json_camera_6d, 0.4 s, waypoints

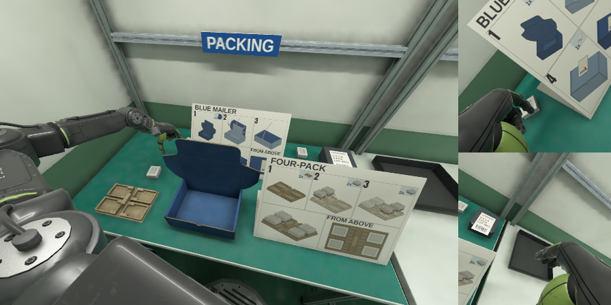R 555 56 282, 0 71 71, 45 -63 63, 96, tips 15 -12 123, 21 106 124, 4 106 125, -13 107 122, -28 104 102. L -261 -33 751, -1 71 70, -60 56 -57, 53, tips 15 0 124, 15 -94 125, 6 -44 74, -10 -40 66, -21 -39 60. Base. Camera 626, 0 -70 -71
{"right": {"position": [0.555, 0.056, 0.282], "rotation": [-0.895, -0.316, 0.315, 0.446, -0.633, 0.632], "gripper": 0.096, "thumb": [0.015, -0.012, 0.123], "index": [0.021, 0.106, 0.124], "middle": [0.004, 0.106, 0.125], "ring": [-0.013, 0.107, 0.122], "little": [-0.028, 0.104, 0.102]}, "left": {"position": [-0.261, -0.033, 0.751], "rotation": [0.800, 0.428, -0.421, -0.600, 0.560, -0.571], "gripper": 0.053, "thumb": [0.015, 0.000, 0.124], "index": [0.015, -0.094, 0.125], "middle": [0.006, -0.044, 0.074], "ring": [-0.010, -0.040, 0.066], "little": [-0.021, -0.039, 0.060]}, "base": [0.000, 0.000, 0.000]}

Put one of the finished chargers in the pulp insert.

{"right": {"position": [0.556, 0.057, 0.281], "rotation": [-0.894, -0.318, 0.314, 0.447, -0.635, 0.630], "gripper": 0.096, "thumb": [0.015, -0.012, 0.123], "index": [0.021, 0.106, 0.124], "middle": [0.004, 0.106, 0.125], "ring": [-0.013, 0.107, 0.122], "little": [-0.028, 0.104, 0.102]}, "left": {"position": [-0.262, -0.034, 0.750], "rotation": [0.800, 0.429, -0.419, -0.600, 0.561, -0.571], "gripper": 0.054, "thumb": [0.015, 0.000, 0.124], "index": [0.016, -0.094, 0.125], "middle": [0.006, -0.044, 0.074], "ring": [-0.010, -0.040, 0.066], "little": [-0.021, -0.039, 0.060]}, "base": [0.068, 0.033, -0.057]}
